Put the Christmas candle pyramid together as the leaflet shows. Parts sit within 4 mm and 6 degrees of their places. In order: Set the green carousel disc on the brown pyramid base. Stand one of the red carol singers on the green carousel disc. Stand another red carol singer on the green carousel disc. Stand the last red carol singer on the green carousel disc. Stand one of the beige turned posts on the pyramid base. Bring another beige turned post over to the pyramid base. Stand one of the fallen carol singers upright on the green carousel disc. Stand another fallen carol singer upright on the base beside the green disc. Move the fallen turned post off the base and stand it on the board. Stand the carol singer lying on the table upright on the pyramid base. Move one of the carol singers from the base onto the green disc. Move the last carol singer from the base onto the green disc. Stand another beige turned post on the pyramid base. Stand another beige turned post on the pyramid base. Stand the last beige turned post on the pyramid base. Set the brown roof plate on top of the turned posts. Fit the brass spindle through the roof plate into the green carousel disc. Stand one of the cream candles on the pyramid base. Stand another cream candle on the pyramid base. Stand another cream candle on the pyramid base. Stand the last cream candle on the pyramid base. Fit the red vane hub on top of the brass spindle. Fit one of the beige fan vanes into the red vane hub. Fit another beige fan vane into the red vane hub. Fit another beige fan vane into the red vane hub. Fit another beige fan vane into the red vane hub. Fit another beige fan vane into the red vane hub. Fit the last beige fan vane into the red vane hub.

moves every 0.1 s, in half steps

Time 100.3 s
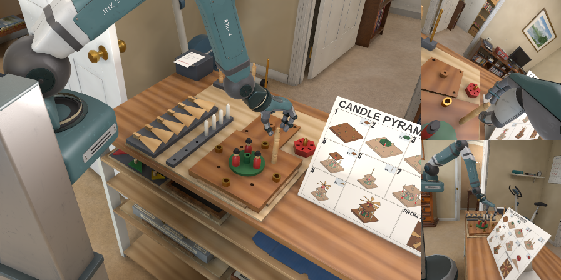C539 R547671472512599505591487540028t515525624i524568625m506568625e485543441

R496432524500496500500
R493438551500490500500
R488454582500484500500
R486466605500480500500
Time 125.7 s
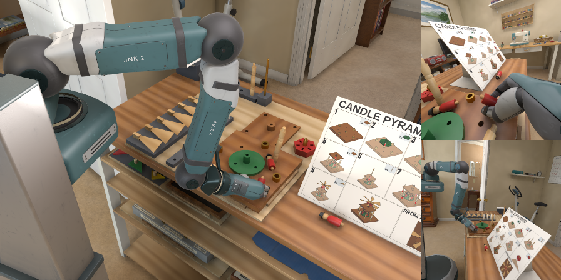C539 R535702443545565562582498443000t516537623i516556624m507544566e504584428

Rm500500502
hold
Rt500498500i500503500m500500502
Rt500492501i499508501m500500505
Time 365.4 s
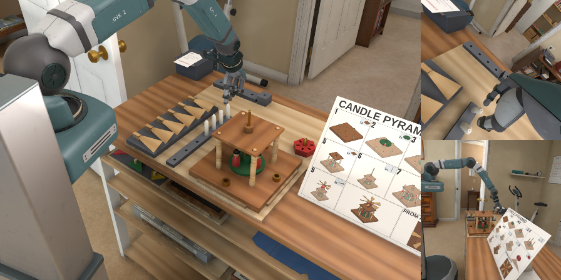C539 R518689536482596478561529574017t513515624i521550623m506544574e473567476

R501530499
R501540499
R499542499
R500528500
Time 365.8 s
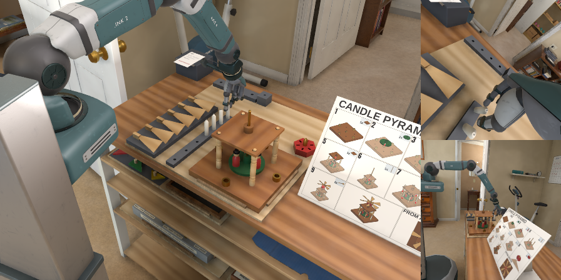C539 R518697536482596478561529573017t513515624i521550623m506544574e474573477

R500512500
R500502500
hold
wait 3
Rt500506501i500497498
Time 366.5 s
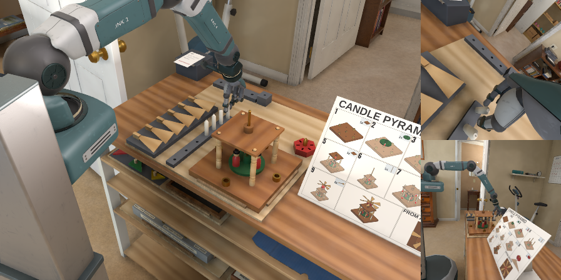C539 R518697536482596478561529573016t513515624i521550623m506544574e474574477

hold
Rt501507500
Rt501508500i500497498
Rt502508500
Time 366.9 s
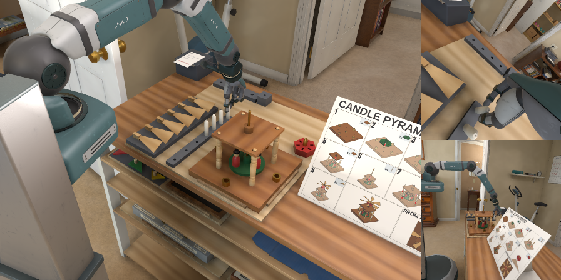C539 R518697536482596478561529573008t514522625i521547621m506544574e474574477

Rt501508500i499496498
Rt501509499i499495497
Rt501510499i499494497
hold
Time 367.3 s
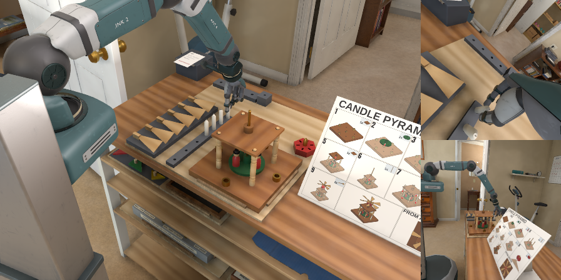C539 R518697536482596478561529573006t513524625i520548621m506544574e474574477

hold
hold
R500490500
R500478500
R500462500
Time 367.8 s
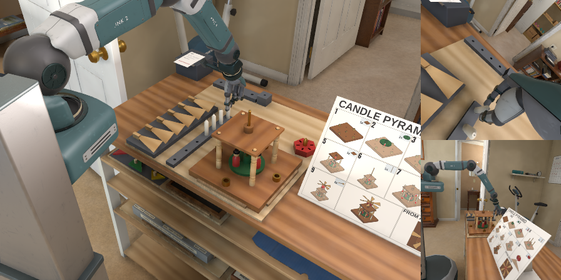C539 R518695536482596478561529573006t513525626i520548621m506544574e474573477

R503452497
R515444484500504500500
R529442467500508500500
R547450448501514499500
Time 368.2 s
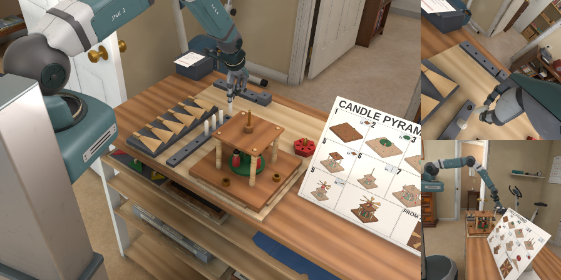C539 R521684532481596479564528572005t513525626i520548621m506544574e474563474

R557462433501518499500
R566476424500520500500
R567484420500520500500
R567492417501520499500
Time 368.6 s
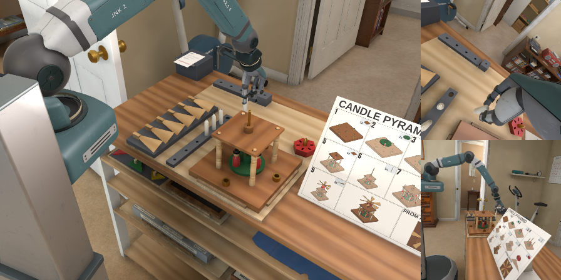C539 R533679518479596482573527563005t513525626i520548621m506544574e479557465

R567496415501518499500
R563504413501518499500
R553514412501518499500
R535524423501516499500
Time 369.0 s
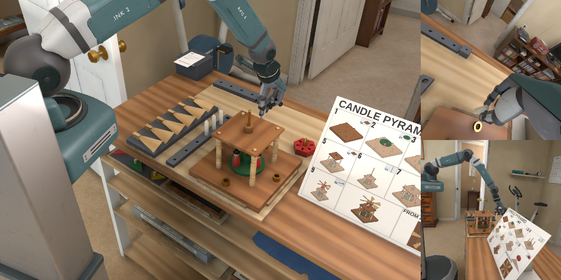C539 R546679501478597486581526553005t513525626i520548621m506544574e485557456

R517532436500512500500
R502530458
R495524476500502500500
R494514489
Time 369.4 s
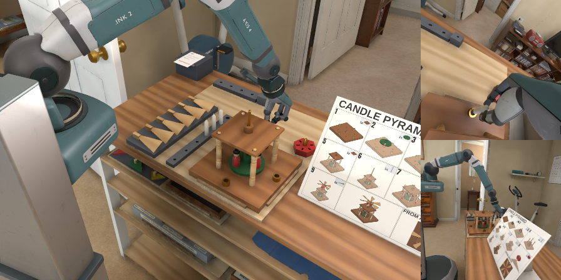C539 R547685492478597488584526548005t513525626i520548621m506544574e488558453

hold
R499502499500500500500
hold
hold
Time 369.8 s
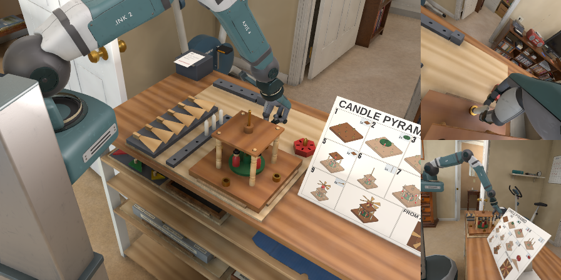C539 R546686491478597488584526548005t513525626i520548621m506544574e489559453

hold
hold
R501502496506512500500
R501506493511524500500
R501508493510520498500
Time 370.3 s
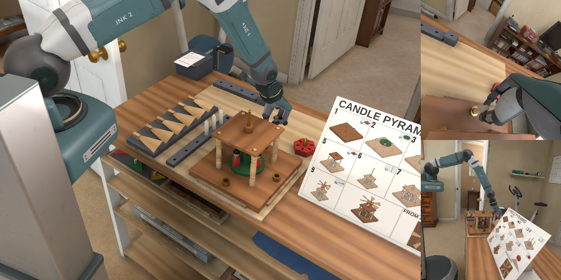C539 R547687491477597495589523540005t513525626i520548621m506544574e489558452

R500508497
R500506500
R500506500
R500506500
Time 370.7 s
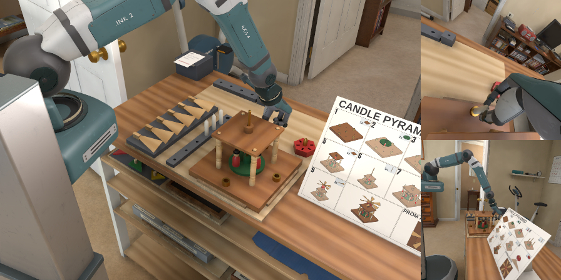C539 R547688490477597496589523539005t513525626i520548621m506544574e489559452

R500506500
hold
hold
R500502500
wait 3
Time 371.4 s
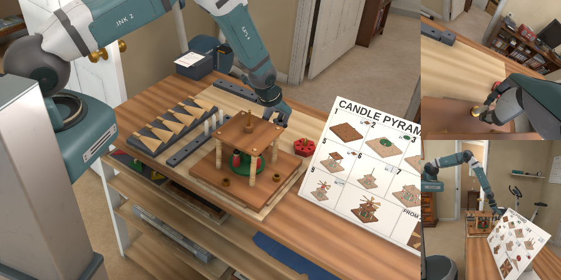C539 R547689491477597496589523539005t513525626i520548621m506544574e489560453

hold
R500510500
R500520500
R500520500
R500514500
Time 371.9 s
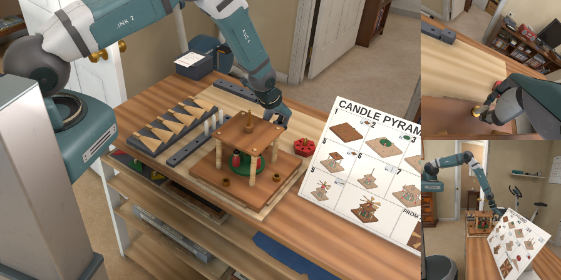C539 R547691491477597496589523539005t513525626i520547621m506544574e490562453

R500508500
R499506499
hold
hold
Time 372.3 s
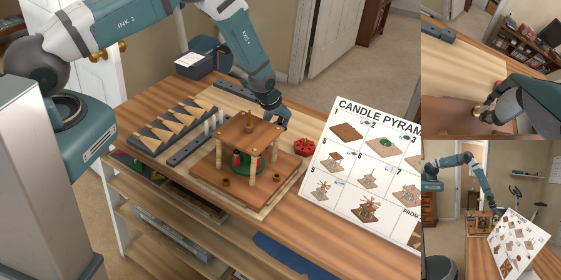C539 R547692491477597496589522539005t513525626i520547620m506544574e490562453

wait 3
Rt500493500i500507503
Rt501492500
Rt501492500i499507503
Rt500493500i500504502
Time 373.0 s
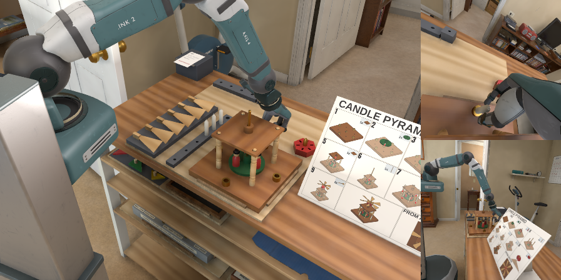C539 R547693491477597496589523539015t514518626i520553623m506544574e490563453

Rt499494499i501501501
Rt499497499
Rt499500499
Rt500503500i501500501
Rt500503500
Ri500501501
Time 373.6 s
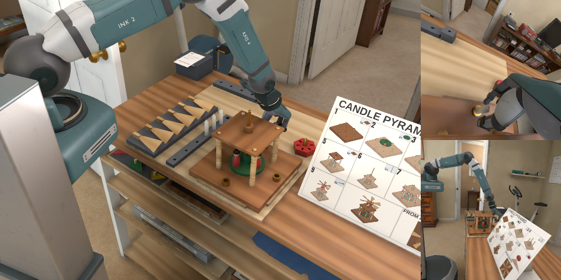C539 R547693491477597496589522539018t513516625i521555625m506544574e490563453

Rt500502499
hold
R500498500
R499492504
R499482510500498500500
R498470514
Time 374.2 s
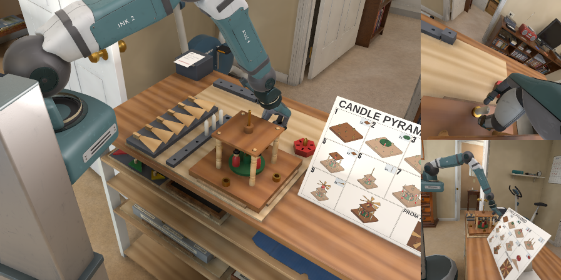C539 R546691491477597496589522540017t513518624i521555625m506544574e490562453

R494460521500496500500
R477452539500494500500
R458448559500490503500
R438458571500488503500
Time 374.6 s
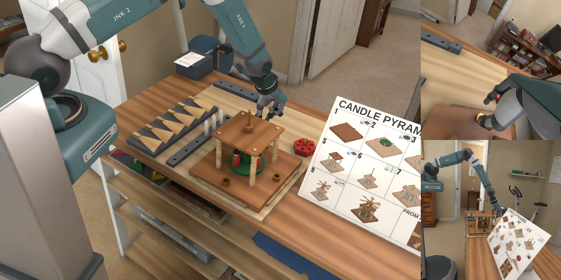C539 R542682499477597495587523544017t513518624i521555625m506544574e485555456

R424470577502488504500
R415482576502488504500
R410492572502488504500
R409506571502488504500
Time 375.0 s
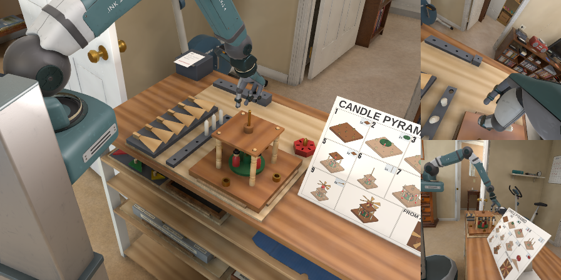C539 R526677514475597494582524552017t513518624i521555625m506544574e476550463

R411518568503488503500
R428534556503490503500
R447544541
R472540523501496501500
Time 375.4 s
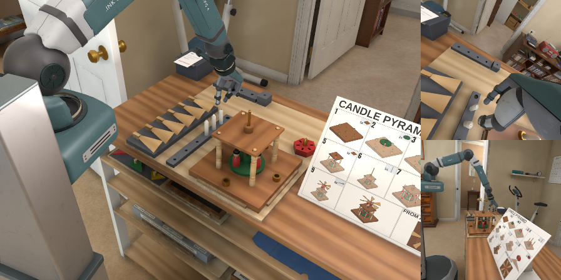C539 R511683525474596493578525557017t513518624i521555625m506544574e471553471

R490524510500498500500
R497512500
hold
R500502500
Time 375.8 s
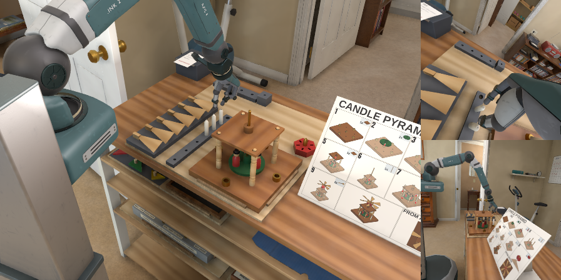C539 R510687526474596493577525558017t513518624i521555625m506544574e471556472

hold
hold
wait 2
Rt502510501i495511500
R500502500
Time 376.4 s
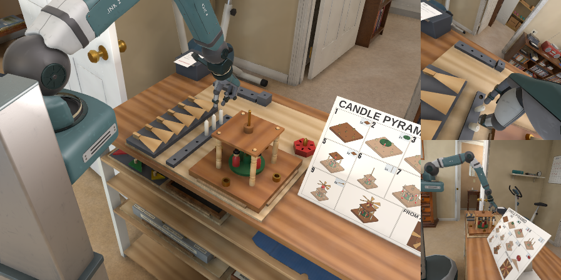C539 R510687526474596493577525558015t514522625i519560626m506544574e471556472

R500516500t502508500
R500530500
R500540500i499501500
R500542500
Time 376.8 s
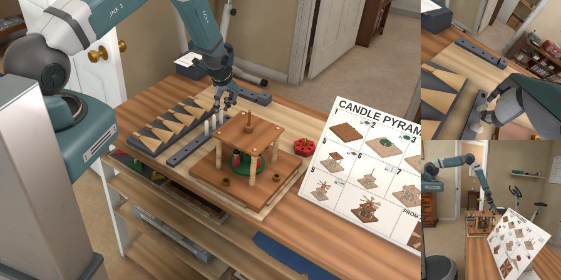C539 R510693526474596493577526558012t515527624i516566625m506544574e472560473

R500528500
R500512500
hold
hold
hold
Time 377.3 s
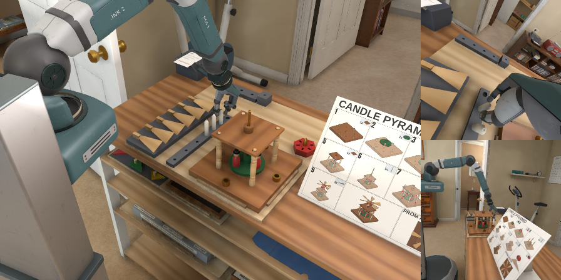C539 R510696526474596493577525558013t515527624i515566625m506544574e473563474

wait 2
Rt500505500i500495500
hold
Ri500495500
Rt500504500i501494500
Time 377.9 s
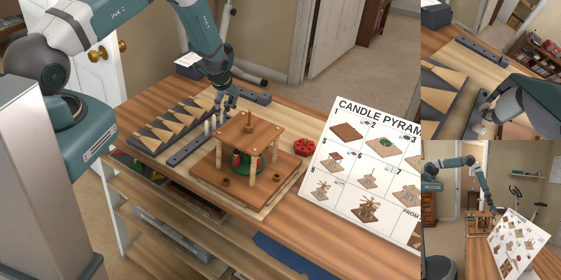C539 R510696526474596493577525558006t515532624i515561626m506544574e473563474

Rt500504500i501495500
Rt500499500i500498500
Rt500504499i500495498m500500499
Rt501509497i501491496m500500497
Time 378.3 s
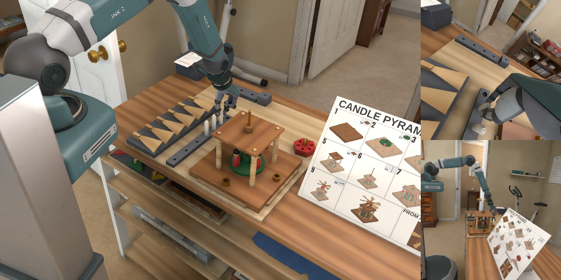C539 R510696526474596493577525558005t515532625i516559626m506544574e473563474

Rt501513496i502489496
Rm500500497
Rm500500497
Rm500500497
